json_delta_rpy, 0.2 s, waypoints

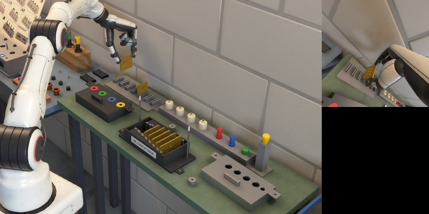R 814 234 149, -7 -33 -94, 98 -21 0, 35, tips 22 28 176, 22 106 178, 9 64 89, -15 61 79, -31 60 72. Base. Camera -577 -896 1059, 69 47 -54, 57 -82 2

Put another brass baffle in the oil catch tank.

{"arm": {"position": {"x": -7.9, "y": -28.6, "z": 20.8}, "rotation": {"roll": -0.1, "pitch": 0.2, "yaw": -0.1}, "grip": 0.15, "thumb": {"thumb_x": 0.7, "thumb_y": 18.3, "thumb_z": -3.3}, "index": {"index_x": 1.8, "index_y": -18.2, "index_z": -3.1}, "middle": {"middle_x": 0.0, "middle_y": 0.0, "middle_z": -0.1}, "ring": {"ring_x": -0.4, "ring_y": 0.5, "ring_z": -0.3}, "little": {"little_x": 0.7, "little_y": -0.1, "little_z": -0.1}}}
